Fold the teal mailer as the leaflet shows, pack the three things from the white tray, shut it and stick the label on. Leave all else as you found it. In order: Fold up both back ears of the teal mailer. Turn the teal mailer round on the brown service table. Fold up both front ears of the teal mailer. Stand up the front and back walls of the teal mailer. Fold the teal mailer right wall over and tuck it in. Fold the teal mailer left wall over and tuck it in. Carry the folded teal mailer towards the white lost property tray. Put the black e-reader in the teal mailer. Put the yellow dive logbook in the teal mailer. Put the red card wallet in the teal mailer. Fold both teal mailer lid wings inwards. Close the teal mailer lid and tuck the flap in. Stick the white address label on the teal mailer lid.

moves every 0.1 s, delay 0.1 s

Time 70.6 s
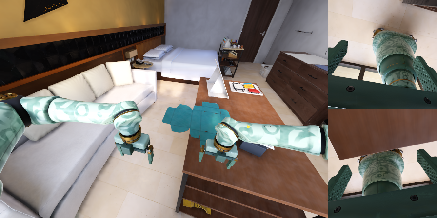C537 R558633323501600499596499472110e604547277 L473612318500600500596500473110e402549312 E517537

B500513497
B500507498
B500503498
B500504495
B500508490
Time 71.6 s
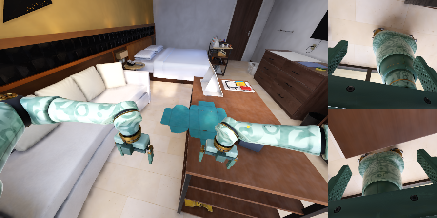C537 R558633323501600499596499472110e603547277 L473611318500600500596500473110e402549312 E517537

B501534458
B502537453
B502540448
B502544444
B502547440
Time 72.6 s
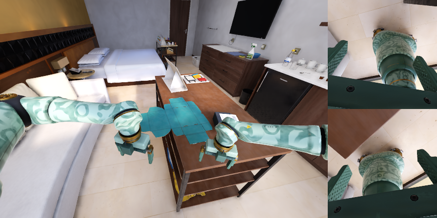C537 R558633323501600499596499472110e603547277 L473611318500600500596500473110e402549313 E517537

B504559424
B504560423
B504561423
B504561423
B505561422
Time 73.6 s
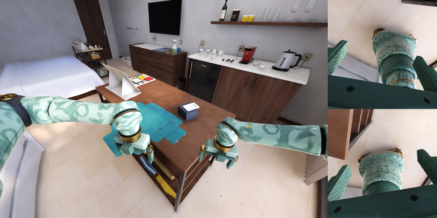C537 R558633323501600499596499472110e604547277 L473611318500600500596500473110e402549313 E517537

B503553431
B503551435
B503549438
B502546442
B502542446
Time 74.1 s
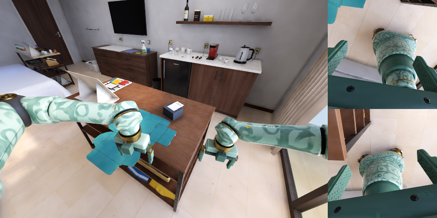C537 R558633323501600499596499472110e604547277 L473612318500600500596500473110e402549312 E517537

B502539450
B502536455
B501532460
B501527465
B501523470
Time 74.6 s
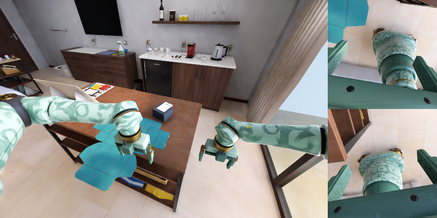C537 R558633323501600499596499472110e604547277 L473612318500600500596500473110e402549312 E517537

B500519475
B500515481
B500511486
B500506492
B500503497
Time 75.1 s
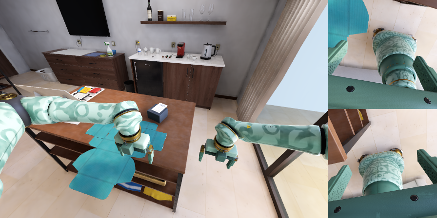C537 R558633323501600499596499472110e604547277 L473612318500600500596500473110e402549312 E517537

B500506500
B500512501
B501519502
B501526502
B500532501
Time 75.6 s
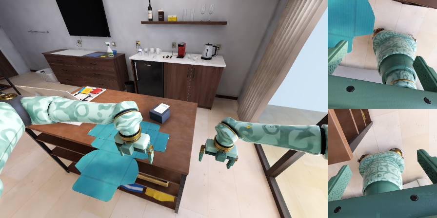C537 R558633323501600499596499472110e603547277 L473612318500600500596500473110e402549312 E517537

B500538502
B500544502
B501549502
B501553503
B501555503
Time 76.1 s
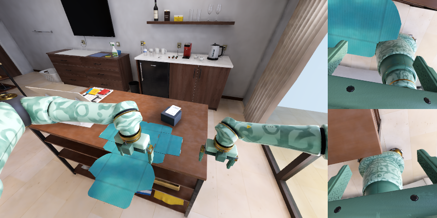C537 R558633323501600499596499472110e603547277 L473612318500600500596500473110e402549312 E517537

B501557502
B500558502
B500558503
B501558503
B501556503
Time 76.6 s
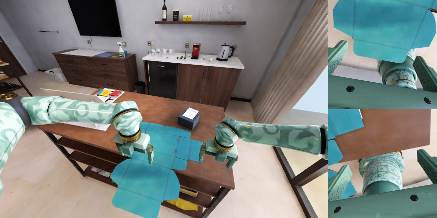C537 R558633323501600499596499472110e604547277 L473611318500600500596500473110e402549312 E517537

B500553503
B500549502
B501545502
B501540502
B501534501
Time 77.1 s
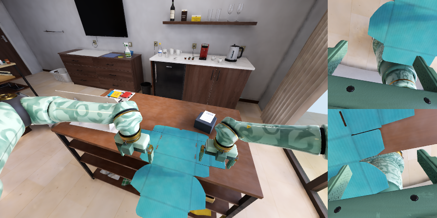C537 R558633323501600499596499472110e604547277 L473612318500600500596500473110e402549312 E517537

B500528501
B500521501
B500513501
B500506501
hold
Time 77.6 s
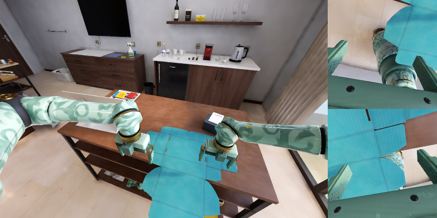C537 R558633323501600499596499472110e604547277 L473612318500600500596500473110e402549312 E517537

hold
hold
hold
E500504
E499518
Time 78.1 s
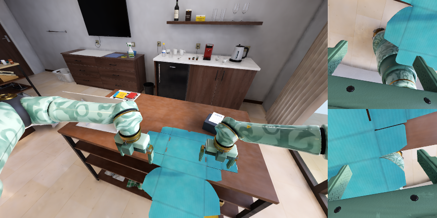C538 R558633323501600499596499472110e604547277 L473611318500600500596500473110e402549312 E517537

E497534
E497538
hold
hold
hold
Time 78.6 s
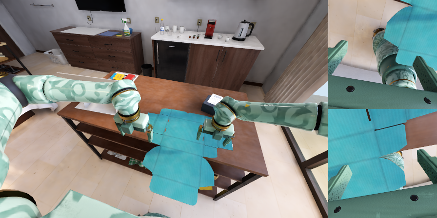C546 R557630325501600499596499473110e603544280 L472609319500600500596500474110e401546313 E516546

hold
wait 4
L501500499
L503500497498500498500
L506501494497500497500
L508501492496500495500e501499500
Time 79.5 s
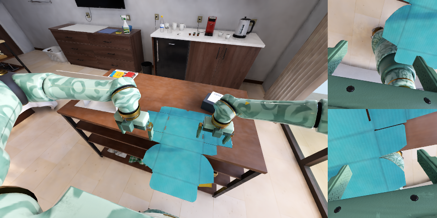C546 R557630325501600499596499473110e603544280 L473609318502600498596497474110e401547313 E516546

L511501490495499494500e499498500
L514500488493498492500e499501499
L517500485491498491500e498503499
L519499484490498489500e499502499
L522497482489496488500e498502499
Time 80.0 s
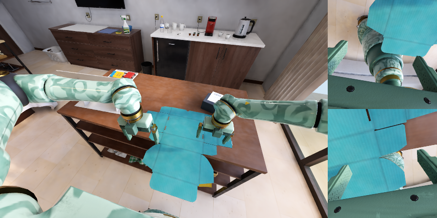C546 R557630325501600499596499473110e603544280 L482609312518597485595479478110e401547313 E516546

L525494481488494486500e499502499
L528491481486493485500e499503499
L531487482484491484500e499503499
L533483484483488482500e499504498
L534479487482486482500e497504498
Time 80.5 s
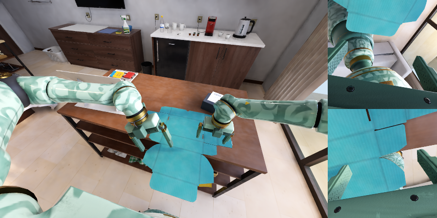C546 R557630325501600499596499473110e603544280 L497604302547582466587450501110e401549313 E516546

L535475492480483482500e497505498
L536472499478480481500e497504498
L535470507477477482500e497505498
L532469517477473483500e498505498
L528470527476470484500e498504498
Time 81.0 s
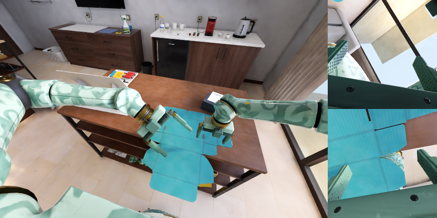C546 R557630325501600499596499473110e603544280 L516589304582546467556437553110e401551312 E516546

L523474538475468485500e498505498
L516480548474465487500e497507497
L507489557474463489500
L497499563474461492500e498507497
L487510565473459495500e499504498
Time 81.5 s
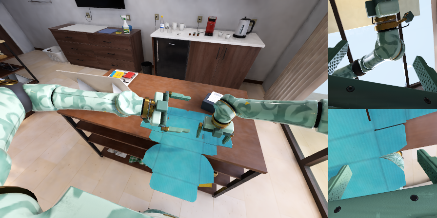C546 R557630325501600499596499473110e603544280 L522581331597520513494467594110e400553311 E516546

L476522566470457498500
L467529562468456498500
L459534555466455497500
L455535546463454495500e503502502
L455532537460453490500e505498504
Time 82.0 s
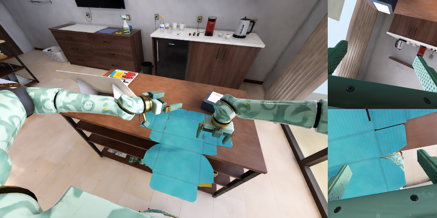C546 R557630325501600499596499473110e603544280 L504596362565540564425523562110e400555311 E516546

L458526528460453485500e506496505
L463519519464454482500e506495505
L470512512468455480500e506495505
L476508506471456479500e508493506
L480505502473457479500e508493506
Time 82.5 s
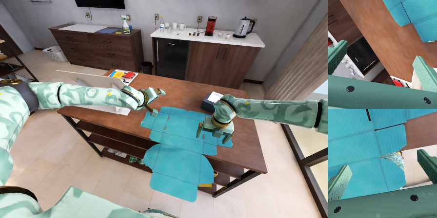C546 R557630325501600499596499473110e603544280 L485606371528568567431563464110e403552313 E516546

L483502499476458480500e507494505
L485501496478458482500e507494505
L488499493479460484500e507493505
L490498491481461485500e505493504
L491497489482462487500
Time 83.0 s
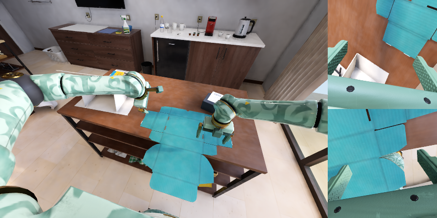C546 R557630325501600499596499473110e603544280 L478607368509586550503550413110e406549315 E516546

L493495487483464489500
L496494486485467490500
L497492486486469492500e505495503
L497492486486470494500e505497503
L498492486487472495500e505496503
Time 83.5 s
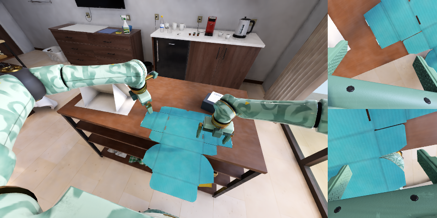C546 R557630325501600499596499473110e603544280 L475604361502596527562520424110e408546317 E516546

L499491487489475496500e504495502
L500491487490478497500e504495502
L501491487491480498500e504496502
L501492489492482499500e504497502
L500492491493485499500e504497502
